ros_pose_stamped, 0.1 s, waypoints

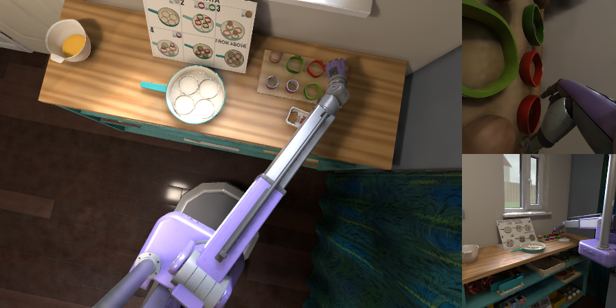R 971 -132 36, 53 -43 -73, 62 78 0, 53, tips 15 0 122, 15 99 120, 6 36 87, -9 31 79, -18 32 70. Base. Camera 364 61 1105, 7 4 -100, 47 -88 0
pose: {position: {x: 0.9706, y: -0.1319, z: 0.0360}, orientation: {x: 0.308, y: 0.878, z: -0.121, w: 0.346}}
gripper: {position: 0.0529}
thumb: {thumb_x: 0.0151, thumb_y: -0.0003, thumb_z: 0.1221}
index: {index_x: 0.0154, index_y: 0.0989, index_z: 0.1199}
middle: {middle_x: 0.0063, middle_y: 0.0364, middle_z: 0.0869}
ring: {ring_x: -0.0086, ring_y: 0.0312, ring_z: 0.0786}
little: {little_x: -0.0181, little_y: 0.0323, little_z: 0.0704}
base: {forward: 0.0000, left: 0.0000, turn_left: 0.000}

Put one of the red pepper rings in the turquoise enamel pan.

pose: {position: {x: 0.9704, y: -0.1317, z: 0.0299}, orientation: {x: 0.310, y: 0.878, z: -0.122, w: 0.345}}
gripper: {position: 0.0459}
thumb: {thumb_x: 0.0152, thumb_y: 0.0055, thumb_z: 0.1221}
index: {index_x: 0.0154, index_y: 0.0945, index_z: 0.1214}
middle: {middle_x: 0.0062, middle_y: 0.0371, middle_z: 0.0867}
ring: {ring_x: -0.0086, ring_y: 0.0310, ring_z: 0.0783}
little: {little_x: -0.0182, little_y: 0.0320, little_z: 0.0713}
base: {forward: -0.0003, left: 0.0006, turn_left: 0.000}
